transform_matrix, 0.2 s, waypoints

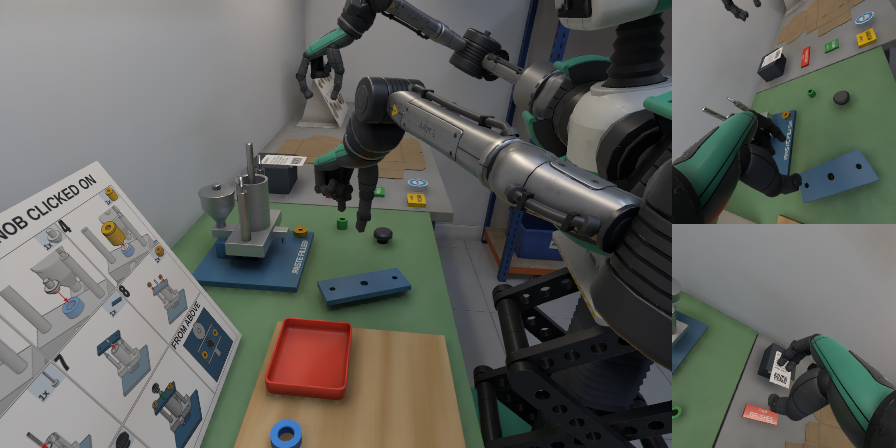R 590 -213 271, 0 0 -100, 100 -5 0, 42, tips 15 18 124, 24 75 125, 6 76 125, -10 40 66, -22 39 59. L 456 119 148, 3 -2 -100, -60 80 -4, 34, tips 15 -13 125, 15 -81 126, 6 -44 74, -10 -40 66, -21 -39 59. Base. Camera 358 685 422, 19 -87 -46, -98 -22 2
right matrix: 0.052 0.999 0.002 0.590 0.999 -0.052 -0.004 -0.213 -0.004 0.003 -1.000 0.271; gripper: 0.042; thumb: 0.015 0.018 0.124; index: 0.024 0.075 0.125; middle: 0.006 0.076 0.125; ring: -0.010 0.040 0.066; little: -0.022 0.039 0.059
left matrix: -0.798 -0.601 0.029 0.456 -0.602 0.798 -0.023 0.119 -0.010 -0.036 -0.999 0.148; gripper: 0.034; thumb: 0.015 -0.013 0.125; index: 0.015 -0.081 0.126; middle: 0.006 -0.044 0.074; ring: -0.010 -0.040 0.066; little: -0.021 -0.039 0.059
base: 0.000 0.000 0.000

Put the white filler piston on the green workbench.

right matrix: 0.066 0.998 0.002 0.590 0.998 -0.066 -0.004 -0.213 -0.004 0.002 -1.000 0.271; thumb: 0.015 0.017 0.124; index: 0.024 0.076 0.125; ring: -0.011 0.042 0.065; little: -0.021 0.039 0.059
left matrix: -0.694 -0.719 0.032 0.478 -0.719 0.694 -0.018 0.113 -0.010 -0.035 -0.999 0.170; gripper: 0.022; thumb: 0.015 -0.022 0.125; index: 0.015 -0.070 0.126; middle: 0.007 -0.043 0.075; ring: -0.010 -0.040 0.065
base: 0.000 0.000 0.001
